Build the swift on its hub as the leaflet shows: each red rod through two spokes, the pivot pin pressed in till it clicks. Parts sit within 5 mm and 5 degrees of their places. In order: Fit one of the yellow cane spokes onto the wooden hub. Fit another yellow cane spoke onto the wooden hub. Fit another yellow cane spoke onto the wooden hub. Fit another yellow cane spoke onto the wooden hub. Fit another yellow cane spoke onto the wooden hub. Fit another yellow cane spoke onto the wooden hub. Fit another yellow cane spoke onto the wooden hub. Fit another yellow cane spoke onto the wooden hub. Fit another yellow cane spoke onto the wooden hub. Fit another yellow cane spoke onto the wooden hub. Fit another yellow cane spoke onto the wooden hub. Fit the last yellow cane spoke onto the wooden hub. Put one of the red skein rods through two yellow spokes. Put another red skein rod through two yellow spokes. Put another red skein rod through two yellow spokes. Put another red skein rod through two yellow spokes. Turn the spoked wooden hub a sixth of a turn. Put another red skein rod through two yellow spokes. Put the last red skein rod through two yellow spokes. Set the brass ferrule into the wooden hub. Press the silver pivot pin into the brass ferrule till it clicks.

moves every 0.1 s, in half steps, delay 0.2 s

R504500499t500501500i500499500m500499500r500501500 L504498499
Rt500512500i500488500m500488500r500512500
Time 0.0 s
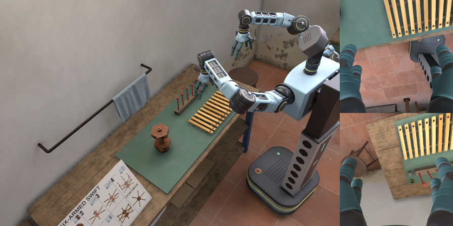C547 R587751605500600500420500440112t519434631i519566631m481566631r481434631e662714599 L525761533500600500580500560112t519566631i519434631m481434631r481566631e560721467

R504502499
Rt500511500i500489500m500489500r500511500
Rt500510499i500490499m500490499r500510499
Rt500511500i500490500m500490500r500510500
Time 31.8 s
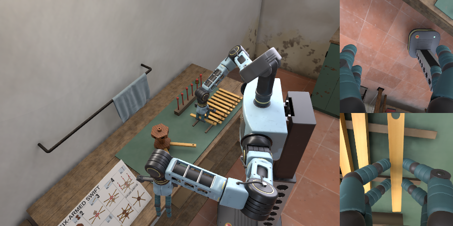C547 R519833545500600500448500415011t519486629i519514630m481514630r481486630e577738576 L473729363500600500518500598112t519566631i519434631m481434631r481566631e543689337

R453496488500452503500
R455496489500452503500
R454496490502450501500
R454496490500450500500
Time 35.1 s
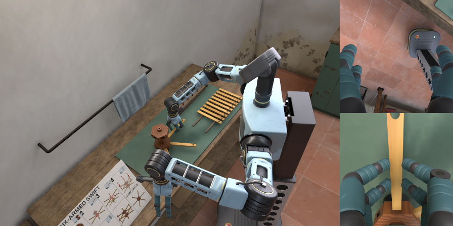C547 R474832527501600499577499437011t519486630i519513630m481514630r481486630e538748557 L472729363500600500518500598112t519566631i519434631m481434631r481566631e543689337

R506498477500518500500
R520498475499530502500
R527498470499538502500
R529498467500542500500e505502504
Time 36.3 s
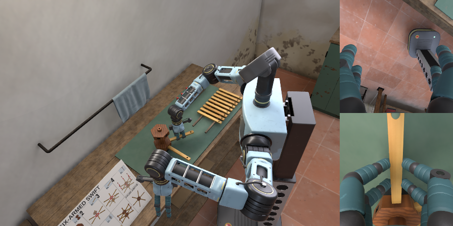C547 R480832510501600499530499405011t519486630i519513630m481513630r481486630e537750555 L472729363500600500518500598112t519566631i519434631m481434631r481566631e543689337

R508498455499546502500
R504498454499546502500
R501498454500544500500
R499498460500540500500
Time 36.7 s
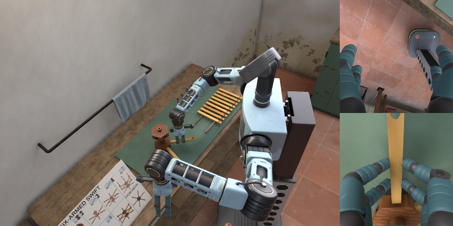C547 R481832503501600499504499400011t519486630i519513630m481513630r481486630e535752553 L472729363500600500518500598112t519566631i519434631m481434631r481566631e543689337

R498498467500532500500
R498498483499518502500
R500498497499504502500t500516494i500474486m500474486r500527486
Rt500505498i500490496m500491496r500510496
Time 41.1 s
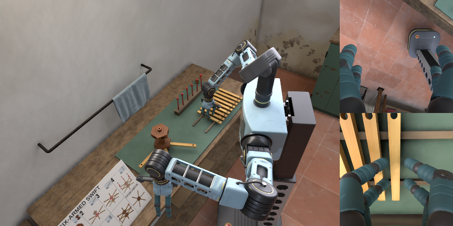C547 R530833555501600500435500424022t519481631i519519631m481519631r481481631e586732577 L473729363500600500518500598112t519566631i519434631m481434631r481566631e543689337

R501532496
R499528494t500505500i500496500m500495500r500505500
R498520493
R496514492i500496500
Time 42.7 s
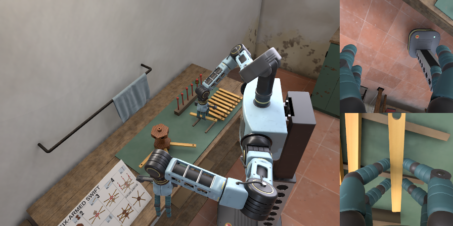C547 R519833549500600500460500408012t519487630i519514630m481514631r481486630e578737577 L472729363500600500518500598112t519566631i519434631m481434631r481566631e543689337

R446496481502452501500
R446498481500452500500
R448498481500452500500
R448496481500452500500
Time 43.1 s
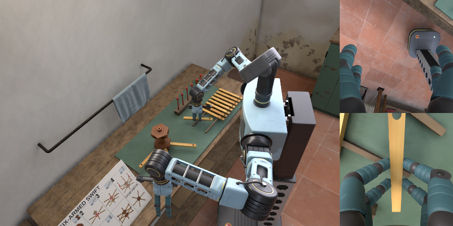C547 R510833546500600500486500401012t519487630i519514630m481514630r481486630e570740575 L473729363500600500518500598112t519566631i519434631m481434631r481566631e543689337

R448496481502452501500
R448496481502452501500
R448496481500452503500
R448496481499452502500
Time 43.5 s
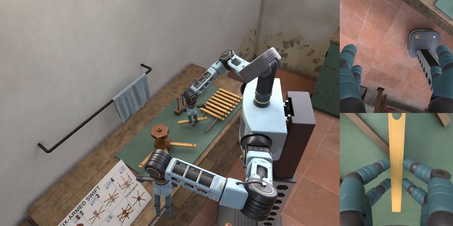C547 R501832543500600500514500401012t519487630i519514630m481514630r481486630e563743573 L472729363500600500518500598112t519566631i519434631m481434631r481566631e543689337

R448498481500452500500
R447498480500452500500
R447496477502452501500
R448496472502452501500e449504471
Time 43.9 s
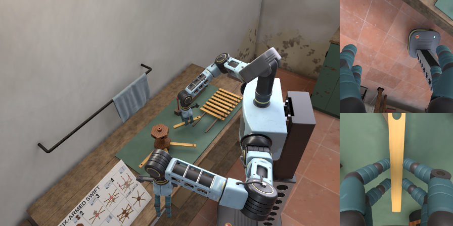C547 R492832540500600500541500409012t519487630i519514630m481514630r481486630e555745569 L473729363500600500518500598112t519566631i519434631m481434631r481566631e543689337

R450498467502452501500e449504468
R455500466499458502500e453504469
R464500468499466502500
R478500477499478502500
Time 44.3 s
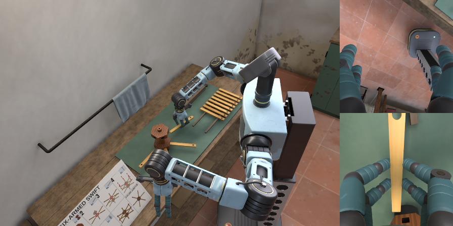C547 R483832535500600500564500424012t519487630i519514630m481514630r481486630e547746565 L472729363500600500518500598112t519566631i519434631m481434631r481566631e543689337

R489500488502488501500
R497500495
hold
hold
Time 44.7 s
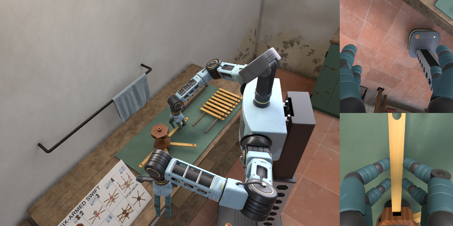C547 R478832531500600500576500435012t519487630i519514630m481514630r481486630e542747561 L472729363500600500518500598112t519566631i519434631m481434631r481566631e543689337

hold
R498498496498498499500
R494498492497496497500
R489498488
R487500484
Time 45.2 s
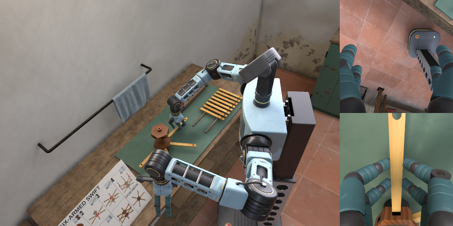C547 R478832530500600500576500436012t519487630i519514630m481514630r481486630e542747561 L473729363500600500518500598112t519566631i519434631m481434631r481566631e543689337

R482500480
R481498476
R479498472
R482498472500502500500
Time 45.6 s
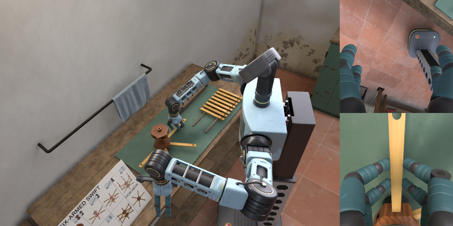C547 R475832528501600499577499437012t519487630i519514630m481514630r481486630e539748559 L472729363500600500518500598112t519566631i519434631m481434631r481566631e543689337

R492498475500508500500
R506498477499518502500
R519500477499530502500
R527500470499538502500
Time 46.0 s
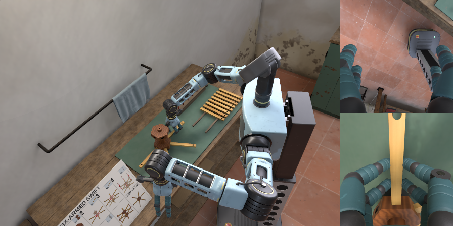C547 R472832523501600499576499434012t519487630i519514630m481514630r481486630e536749555 L472729363500600500518500598112t519566631i519434631m481434631r481566631e543689337

R529498467498542499500
R529498464498544499500
R526498462498544499500
R525500461500544500500
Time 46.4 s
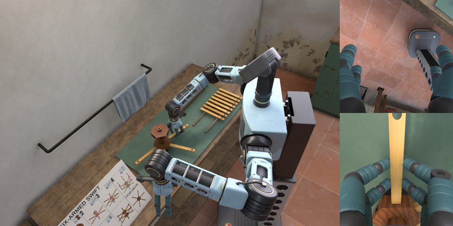C547 R476832519500600498560498420012t519487630i519514630m481514630r481486630e537749556 L473729363500600500518500598112t519566631i519434631m481434631r481566631e543689337

R521500458500544500500
R519498458500544500500e492504491
R514498457498546499500
R513498456498546499500
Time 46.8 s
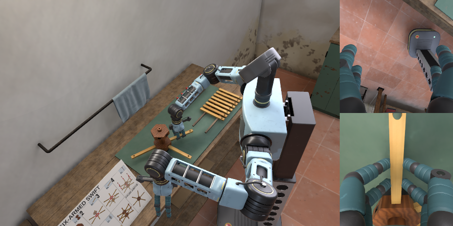C547 R480832512500600499537499407012t519487630i519514630m481514630r481486630e538751556 L472729363500600500518500598112t519566631i519434631m481434631r481566631e543689337

R510500456500544500500
R507500457500544500500
R506498455500544500500t500518492i500469482r500531482
R503498456500544500500
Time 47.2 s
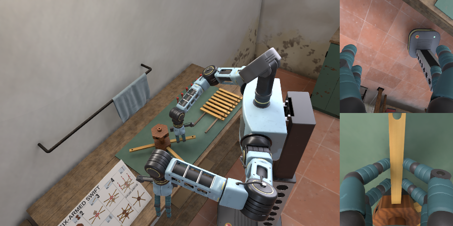C547 R481832505500600498512498401012t519487630i519514630m481514630r481486630e536752554 L473729363500600500518500598112t519566631i519434631m481434631r481566631e543689337

R499498460500540500500
R497500469499532502500
hold
R500498497499504502500t500514494i500477488m500477488r500524488
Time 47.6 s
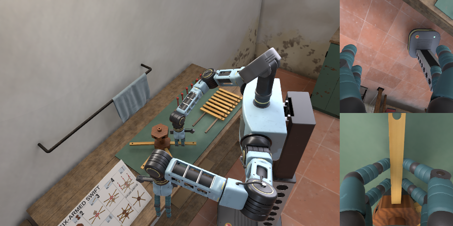C547 R481832498500600499487499401012t519486630i519514630m481514630r481486630e534754550 L472729363500600500518500598112t519566631i519434631m481434631r481566631e543689337

Rt500505499i500492497m500492497r500508497
R502498504t500499500i500501500m500501500r500499500
R502500501500498500500t500497500i500503500m500503500r500497500
R502500501t500496500i500504500m500504500r500496500
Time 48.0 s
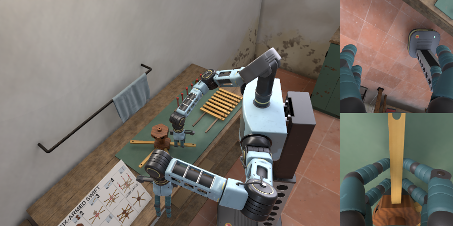C547 R481832497499600498483498401013t519486630i519515630m481514631r481485631e534755549 L473729362500600500518500598112t519566631i519434631m481434631r481566631e543689337

hold
Rt500498500m500503500r500497500
Rt500498500i500502500
Rt500498500m500502500r500498500
Rm500502500
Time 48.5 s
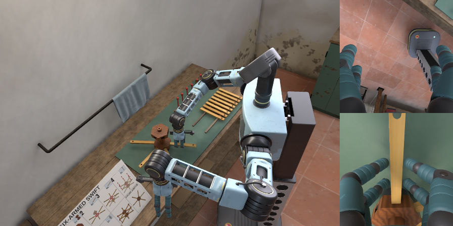C547 R481832497499600498484498401022t519481630i519519630m481519631r481481631e534755549 L472729362500600500518500598112t519566631i519434631m481434631r481566631e543689337

hold
Rt500499500i500501500
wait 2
R503480503t500502500i500496499m500496499r500505499
R506462505t500510497i500484495m500484495r500516495
R522450526500506500500t500503499i500494498m500493498r500507498
R545454552500512500500t500512496i500483493m500482493r500518493
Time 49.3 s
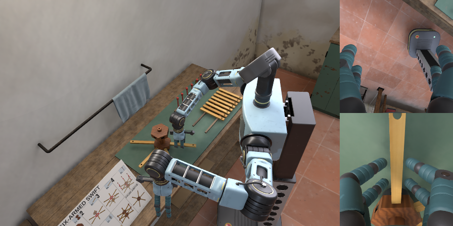C547 R481832497499600498484498401025t519479631i519521630m481521631r481480631e534755549 L472729362500600500518500598112t519566631i519434631m481434631r481566631e543689337

R567468579500520500500t500495502i500508503m500508503r500492503e564470573
R583486597501524498500e582470580
R593498607501526498500e596468579
R596506610500526497500
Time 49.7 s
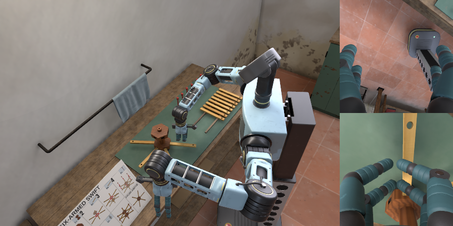C547 R486824503499600498478498402003t519488628i519508626m481508627r481493627e540751557 L472729362500600500518500598112t519566631i519434631m481434631r481566631e543689337

R598510611500528497500
R596512610501528498500
R598514611501528498500r500499500
R597516608501528498500
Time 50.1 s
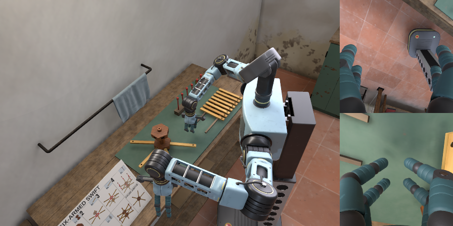C547 R501825521499600498464498407023t519481631i519519631m481519631r481481631e557745570 L473729363500600500518500598112t519566631i519434631m481434631r481566631e543689337

R596516610501528498500
R594518609503528497500
R594522609503526497500
R591526603501524498500
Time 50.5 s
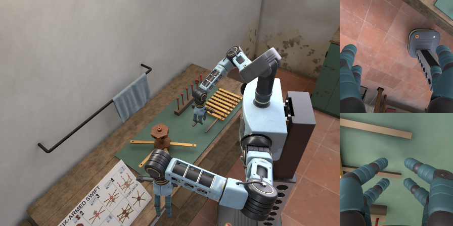C547 R517827539499600499449499414023t519480631i519519631m481519631r481481631e576738576 L473729363500600500518500598112t519566631i519434631m481434631r481566631e543689337

R577526586501518498500
R558524565501514498500
R535516539
hold
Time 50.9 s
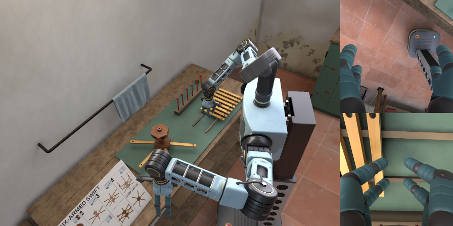C547 R531831556500600500438499422023t519480631i519519631m481519631r481481631e589730577 L473729363500600500518500598112t519566631i519434631m481434631r481566631e543689337

hold
hold
hold
R503516497
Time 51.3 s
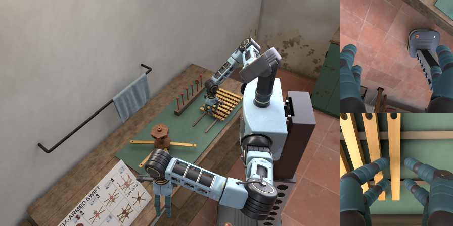C547 R536833561500600500435500424023t519480631i519519631m481519631r481481631e591729577 L472729363500600500518500598112t519566631i519434631m481434631r481566631e543689337

R504530495
R501536496
R499532494t500504500i500495500m500495500r500505500
R498524493500500503500
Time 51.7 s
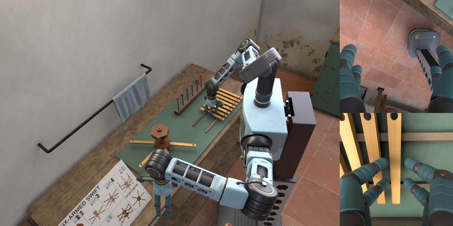C547 R536836561501600500435500424023t519480631i519519631m481519631r481481631e590730577 L473729363500600500518500598112t519566631i519434631m481434631r481566631e543689337

R496518492t500504500
Rt500508497i500487495m500487495r500513495
R498502496t500517492i500475487m500474486r500526486
R497484495t500522488i500467480m500467479r500534479
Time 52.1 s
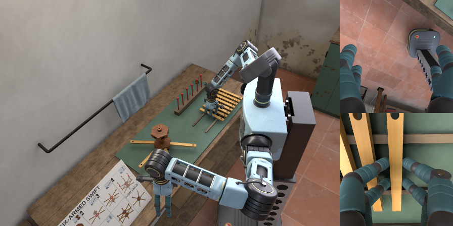C547 R535840560500600500435500424016t519484631i519516631m481516631r481484631e588732577 L473729363500600500518500598112t519566631i519434631m481434631r481566631e543689337

R494466492500496500500
R479456485500486500500i500467479m500467479r500533479
R464458478500474500500
R449470477500462500500
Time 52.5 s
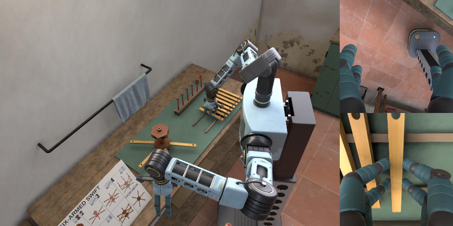C547 R534838559499600500436500423011t519486629i519514630m481514630r481486630e588732577 L472729363500600500518500598112t519566631i519434631m481434631r481566631e543689337

R443484474500456500500
R441492475500452500500
R441496475500452500500
R439496473500452500500e447524495
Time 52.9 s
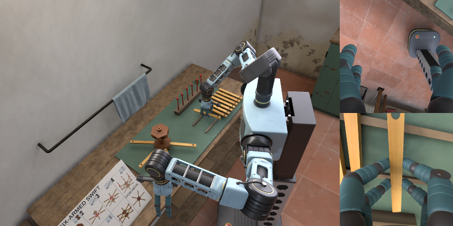C547 R526833555500600500454500411011t519486629i519514630m481514630r481486630e585733577 L473729363500600500518500598112t519566631i519434631m481434631r481566631e543689337

R441496475500452500500
R439496473502450501500
R442496473502450501500
R442496473500452500500
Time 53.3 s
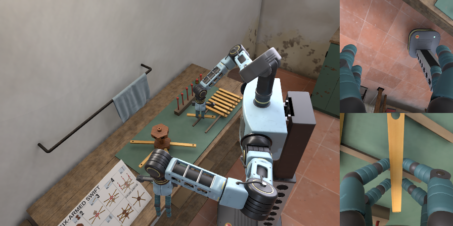C547 R516833551500600500480500402011t519486629i519514630m481514630r481486630e577737577 L473729363500600500518500598112t519566631i519434631m481434631r481566631e543689337

R441496475500452500500
R439496473499452502500
R439496473500452503500
R442496473502452501500
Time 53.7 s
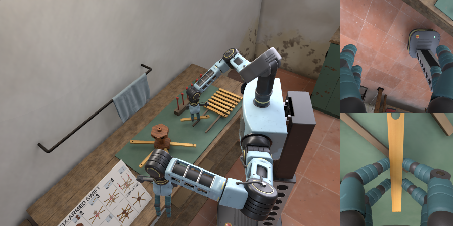C547 R506832547500600500508500400011t519486629i519514630m481514630r481486630e568741575 L473729363500600500518500598112t519566631i519434631m481434631r481566631e543689337

R442496473502452501500
R441496475500452500500
R441498475500452500500
R440496472499450502500
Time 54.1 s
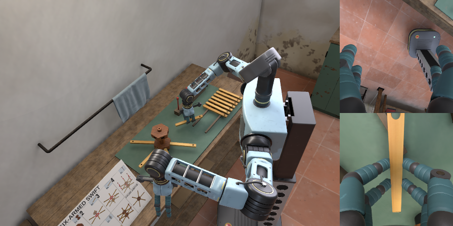C547 R495832542500600500535500406011t519486629i519514630m481514630r481486630e560744571 L473729363500600500518500598112t519566631i519434631m481434631r481566631e543689337

R443498469499450502500e444506470
R444498464500452503500
R446498461502454501500
R458500463502462501500
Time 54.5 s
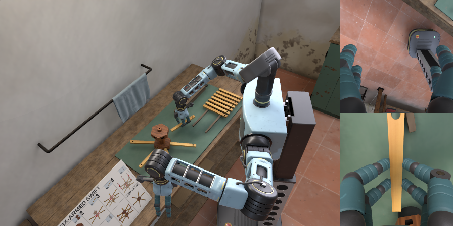C547 R485832538500600499560499420011t519486629i519514630m481514630r481486630e551746567 L472729363500600500518500598112t519566631i519434631m481434631r481566631e543689337

R469500469502470501500
R484500479
R493500489499490502500
hold
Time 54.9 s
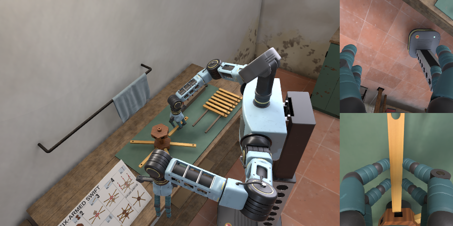C547 R478832532500600500576500435011t519486629i519514630m481514630r481486630e543747562 L472729363500600500518500598112t519566631i519434631m481434631r481566631e543689337

hold
hold
hold
R498498496500500497500
R494498492
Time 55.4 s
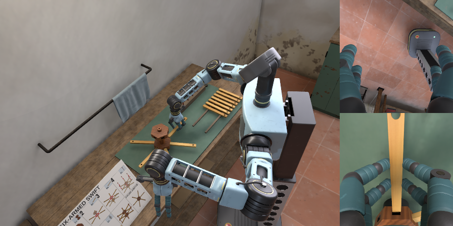C547 R477832531500600500578500437011t519486629i519514630m481514630r481486630e542748561 L473729363500600500518500598112t519566631i519434631m481434631r481566631e543689337

R489498488
R489500485498500499500
R485500480
R482498475
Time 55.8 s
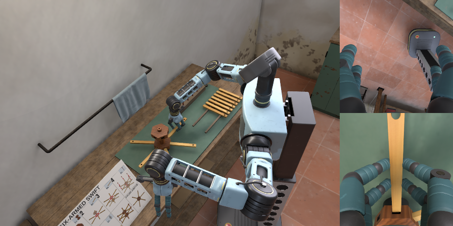C547 R476832530501600500578499437011t519486629i519514630m481514630r481486630e541748560 L473729363500600500518500598112t519566631i519434631m481434631r481566631e543689337

R480498473
R482498472500502500500
R492498475500510500500
R505498475500518500500
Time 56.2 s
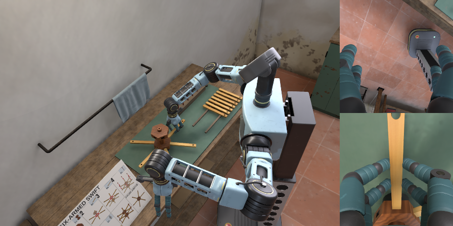C547 R473832526501600499578498437011t519486629i519514630m481514630r481486630e538749556 L473729363500600500518500598112t519566631i519434631m481434631r481566631e543689337

R518500476502530501500
R527500470499538502500
R529498467499544502500
R529498464500546500500
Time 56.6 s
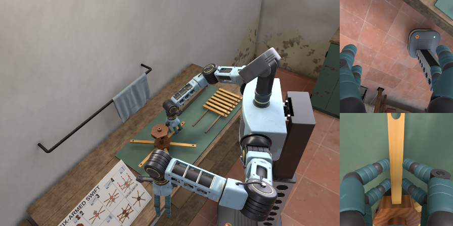C547 R473832522501600499571498430011t519486629i519514630m481514630r481486630e536750555 L472729363500600500518500598112t519566631i519434631m481434631r481566631e543689337

R528498463500546500500
R525500461500546500500e497500497
R521500458500546500500t500520491r500533479e497504495
R519498458500546500500e496508492
